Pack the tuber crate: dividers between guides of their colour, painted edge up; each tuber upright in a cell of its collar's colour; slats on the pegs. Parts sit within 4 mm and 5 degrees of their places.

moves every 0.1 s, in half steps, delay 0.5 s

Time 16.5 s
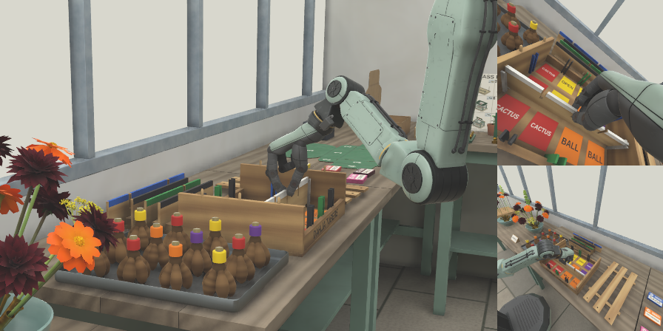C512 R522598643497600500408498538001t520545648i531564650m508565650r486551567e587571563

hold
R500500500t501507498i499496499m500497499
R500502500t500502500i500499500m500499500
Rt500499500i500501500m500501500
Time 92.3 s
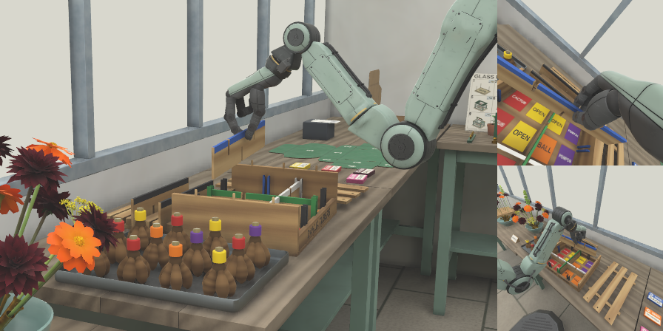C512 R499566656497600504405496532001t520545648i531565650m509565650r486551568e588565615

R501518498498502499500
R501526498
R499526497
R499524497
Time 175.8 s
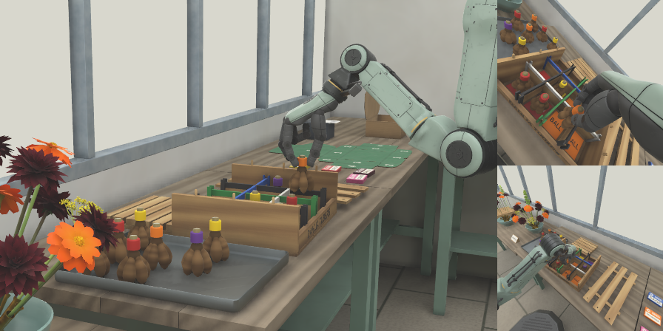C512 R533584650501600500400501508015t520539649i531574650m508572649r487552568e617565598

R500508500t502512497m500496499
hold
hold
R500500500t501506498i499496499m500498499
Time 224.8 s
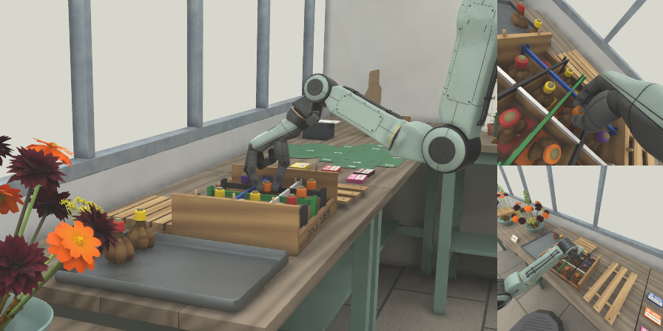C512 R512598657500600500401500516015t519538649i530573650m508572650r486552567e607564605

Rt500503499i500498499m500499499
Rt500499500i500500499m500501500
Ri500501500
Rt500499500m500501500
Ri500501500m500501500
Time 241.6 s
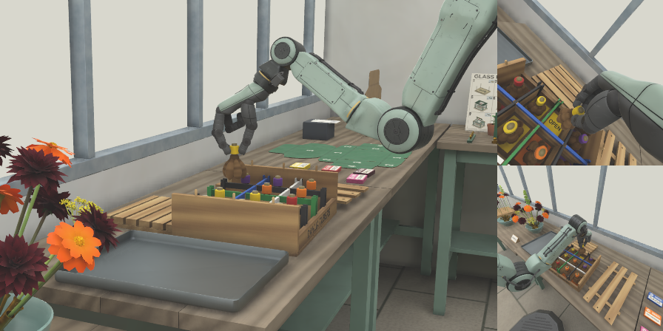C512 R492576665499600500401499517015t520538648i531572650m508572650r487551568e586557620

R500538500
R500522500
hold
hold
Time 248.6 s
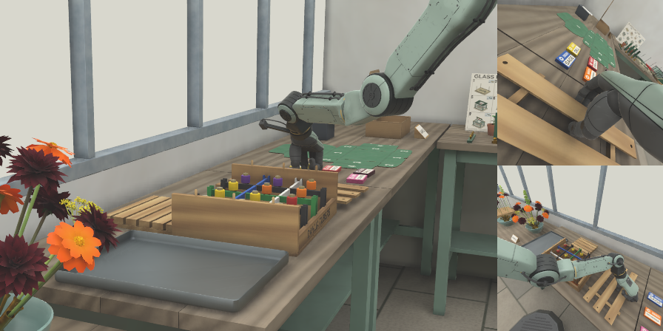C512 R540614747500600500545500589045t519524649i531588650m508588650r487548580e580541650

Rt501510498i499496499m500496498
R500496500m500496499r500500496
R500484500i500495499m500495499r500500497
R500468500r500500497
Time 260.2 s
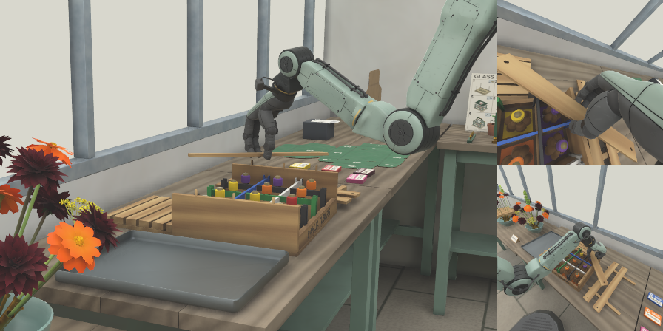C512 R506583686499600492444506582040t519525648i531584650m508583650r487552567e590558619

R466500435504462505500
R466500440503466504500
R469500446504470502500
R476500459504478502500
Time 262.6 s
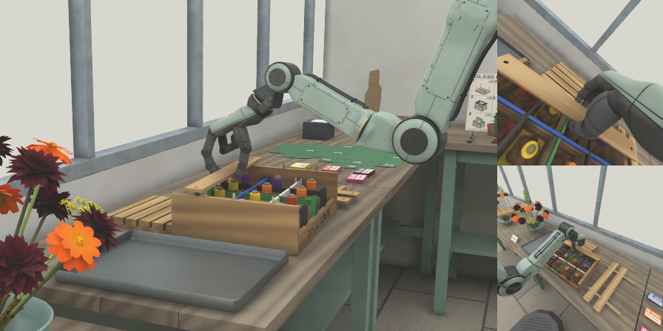C512 R487588654496600503405496531040t519525648i531584650m508584650r487552567e591560610

R500508500
R500504500
hold
hold
R500500500t500508499i500497500m500496499
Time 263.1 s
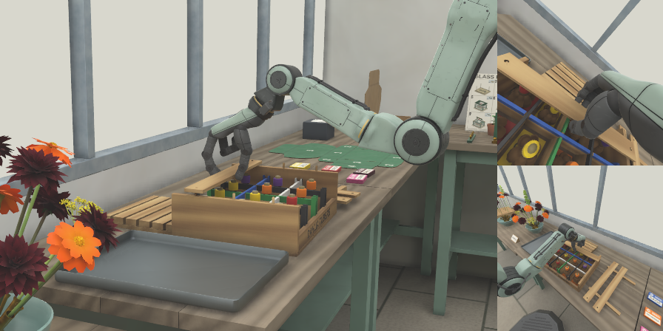C512 R487590654496600502405495531040t519525648i531584650m508584650r487552567e593561610

R500502500t500503500i500499500m500499500
Rt500499500i500501500m500501500
hold
Rt500499500i500501500m500501500
Rt500499500i500501500m500501500
R500496500t500497500i500503500m500503500
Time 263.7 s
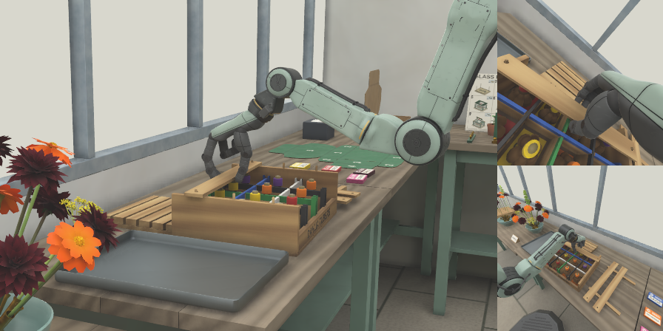C512 R487591654496600502405495531042t519524649i531585650m508585650r487552567e593561610

R500488500500502500500t500495500i500506500m500507500r500499504
R503472506500504500500t500496500r500499506
R509456514500508500500t500499500r500499506
R517458532500520500500r500499506
R529472549500532500500i500501500r500499506
R533488558500538500500r500498505
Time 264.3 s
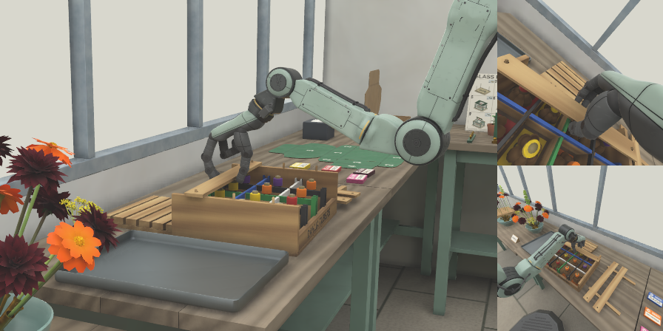C512 R487590654496600502405495532049t519521649i531589650m508589650r487551568e593561610

R533496558500538500500r500499503
R533500558500538500500t501500500
R533500558501538498500
R534500560501538498500
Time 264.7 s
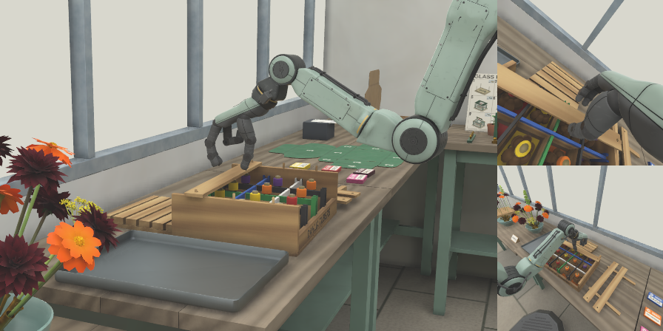C512 R491582661496600503411495545054t519520649i531592650m508593650r487549577e592560611

R532500559500536500500
R533500558500538500500
R533500558501538498500
R533500558503538499500
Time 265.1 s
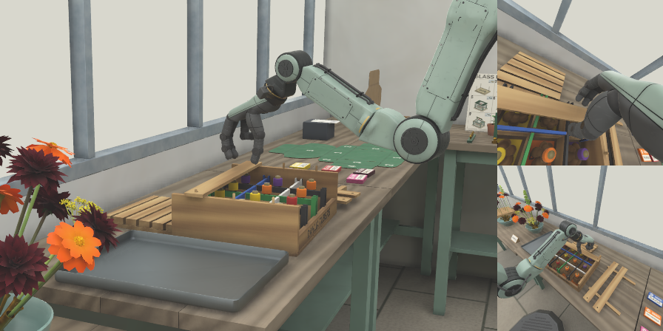C512 R499581674497600503428495569054t519520649i531593650m508593650r487548580e593560613

R532500559503538499500
R533500558501536498500
R533498558500536500500
R533500558500538500500
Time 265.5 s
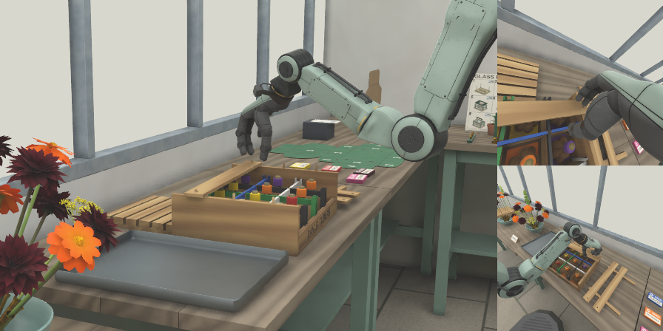C512 R506581687497600503451496587054t520520649i531593650m508593650r487548580e592559615

R533500558501538498500
R532498559501538498500
R533500558500538500500
R532500559500538500500
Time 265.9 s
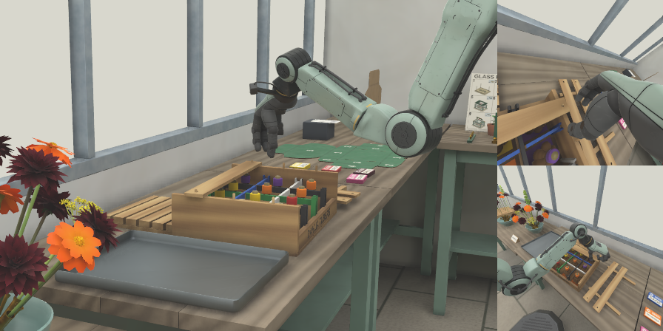C512 R514581700498600504477496597054t520520649i531593650m508593650r487548580e589558620

R532500559501538498500
R533502558501536498500
R532508555500536500500
R529530549502532501500
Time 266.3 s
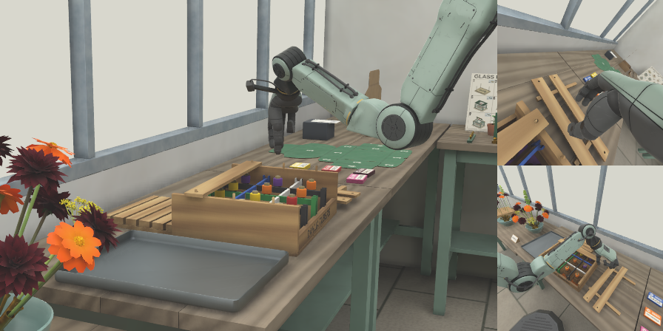C512 R522581712500600504506496600054t520520649i531593650m508593650r487548580e585554626

R523554539501524498500
R513556523501514498500
R503540508
R500522500
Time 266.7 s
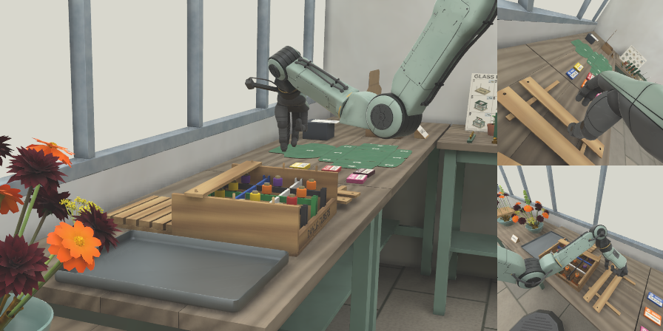C512 R529582725501600503534497594054t520520649i531593650m508593650r487548580e581549635

hold
hold
hold
R499518497
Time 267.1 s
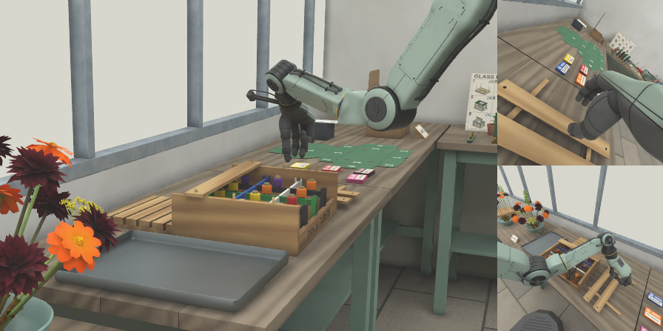C512 R532593731502600503545496589054t520520649i531593650m508593650r487548580e580547638

R499540497
R499560497
R498566499
R498558499
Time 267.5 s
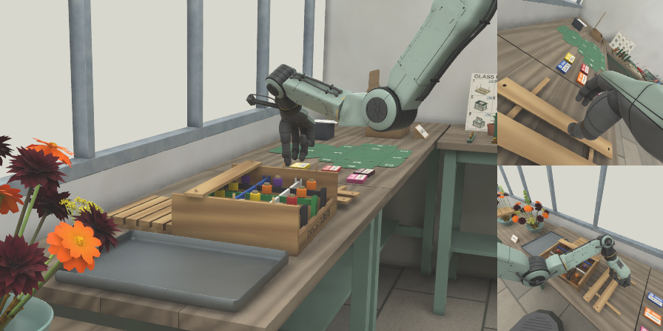C512 R532594731502600504545496589054t520520649i531593650m508593650r487548580e580548638

R498544499
R500532500
R501522498
R501510498
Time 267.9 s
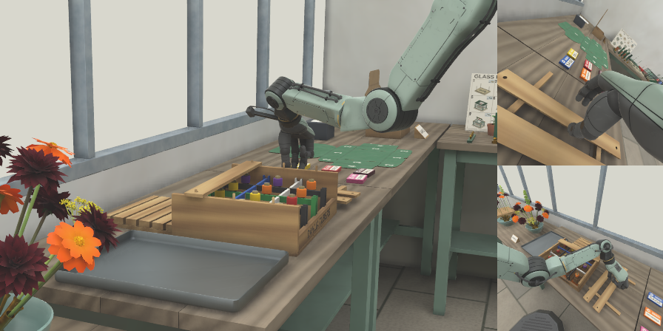C512 R532606731502600503545496589054t520520649i531593650m508593650r487548580e580548637

R500504500
hold
hold
Rt500502500i500498500m500498500
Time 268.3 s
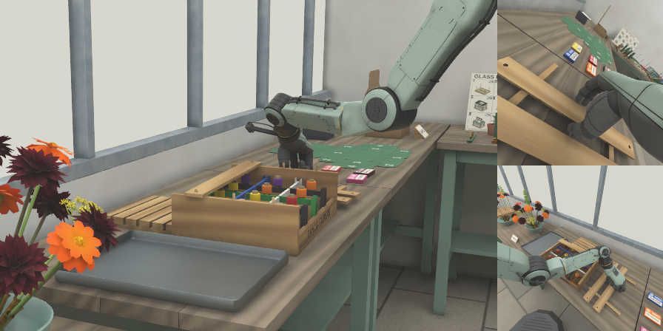C512 R532613731502600504545496589054t520520649i531593650m508593650r487548580e580548637

Rt500505500i500495500m500494500
R500502500
Rt500504500i500495500m500494500
Rt500504500i500495500m500494500
Rt500504500i500495500m500494500
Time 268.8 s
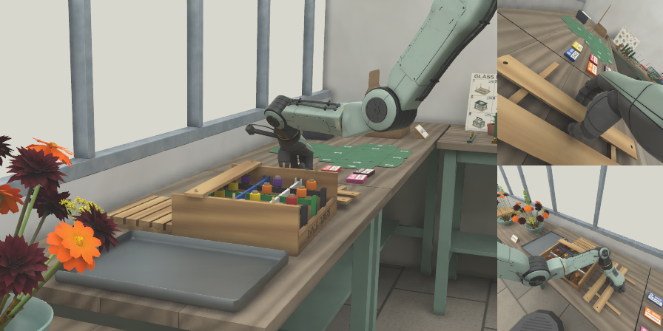C512 R532614731502600504545496589053t520520649i531592650m508592650r487548580e580548637

Rt500499500i500495500m500500499
Rt500504499i499499500m500498499
Rt500509498i499499499m500496498r500500497
Rt501513498i499497499m500495499r500500496
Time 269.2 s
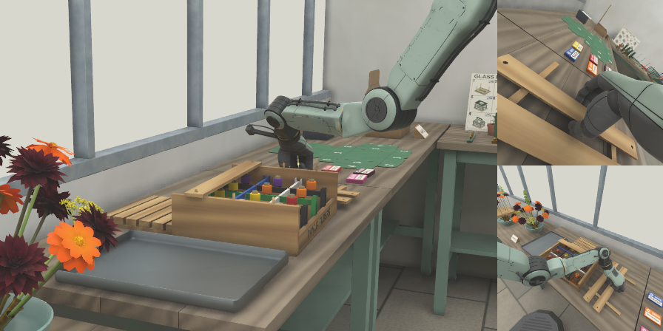C512 R532614731502600504545496589042t520524649i531586650m508585650r487548580e580547638

Rt501511498
R501498498i500495499m499494498r500500497
R501496498r500500497
R500494500r500500497
R500484500r500501497
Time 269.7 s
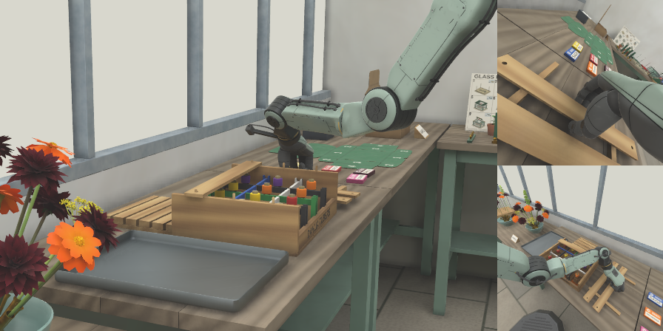C512 R532614731502600504545496589040t520525648i531585650m508584650r487549578e580548638

R500474500t500510499m500494499r500501497
R500462500
R500450500r500501497
R500426500
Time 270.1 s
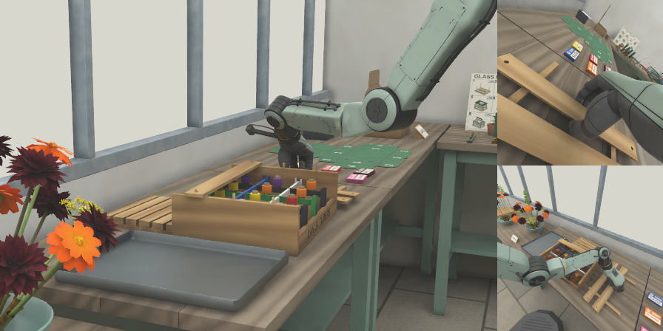C512 R532614730502600504545496589040t520525648i531584650m508584650r487549574e580548637

R498404499
R497398489500494500500r500502499
R493408474500486500500
R488442453498474499500
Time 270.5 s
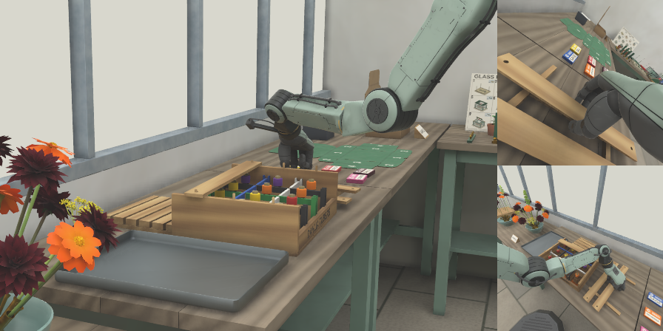C512 R532607731502600504545496589040t520525649i531584650m508584650r487550570e580548637

R484476440498466499500
R483496433498462499500
R481502432500460500500
R484502435500462500500
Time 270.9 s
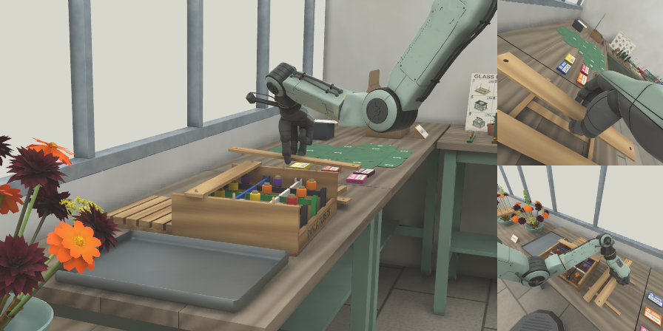C512 R531587729501600504542496591040t520525649i531584650m508584650r487552568e581549636

R482502434500462500500
R482500434500462500500
R482502434498462499500
R482502434497462501500
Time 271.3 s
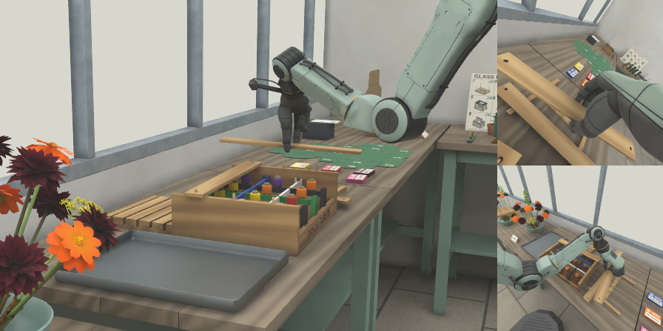C512 R528582716501600504518496598040t520525649i531584650m508584650r487552568e587555626

R482502434497462501500
R482500434499462502500
R482500434499462502500
R483500433500462500500
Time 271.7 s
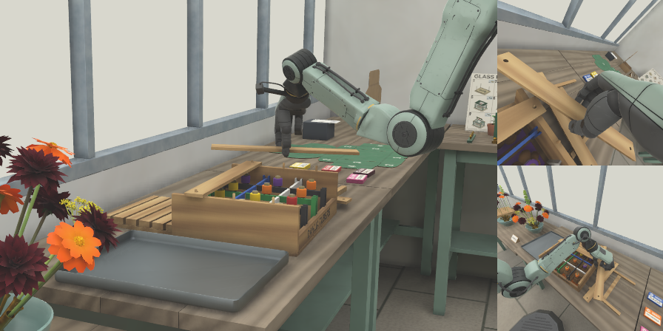C512 R524582701500600505488495599040t520525649i531584650m508584650r487552568e594560617

R484500435500462500500
R484500435497462501500
R482502434497462501500
R481502436498462499500
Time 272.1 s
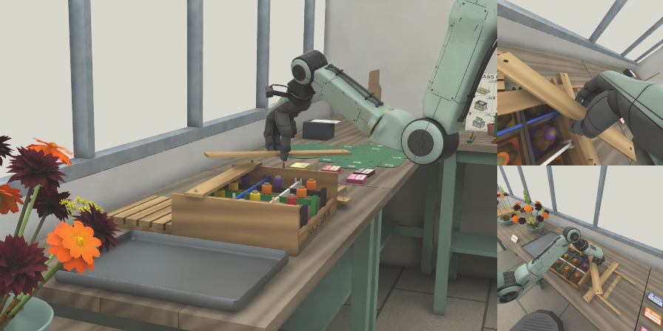C512 R519583687498600504460495592040t520525649i531584650m508584650r487552568e600562610

R481500436498462499500
R482500434499462502500
R484502435499464502500
R484500440498466499500
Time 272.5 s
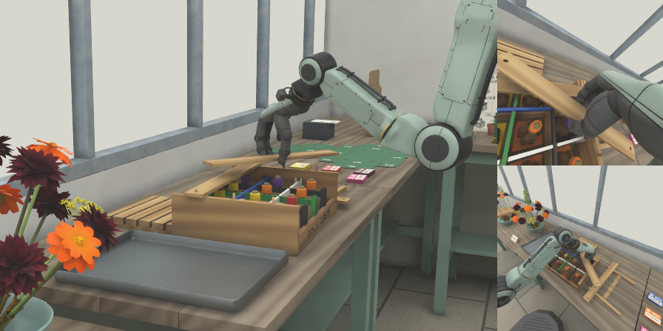C512 R515583672497600504435495576040t520525649i531584650m508584650r487552568e605564606

R486500445498468499500
R487500460497476501500
R493502474497484501500
R497500487500492500500t499511498m500495498
